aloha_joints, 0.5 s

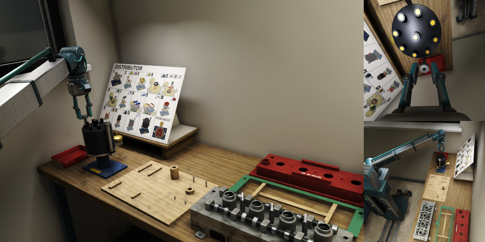R joints 60 101 182 182 0 -101 -49, 452 -703 225, 0 0 -100, 20 98 0, 30. Torso joints 654. Base. Camera -609 -66 587, 62 -71 -34, -77 -63 -8
[1.052, 1.764, 0.182, 0.182, 0.004, -1.764, -0.849, 0.31, 0.654, 0.000, 0.000, 0.000]

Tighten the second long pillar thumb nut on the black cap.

[1.052, 1.764, 0.183, 0.183, 0.003, -1.767, -1.756, 0.15, 0.654, 0.000, 0.000, 0.000]
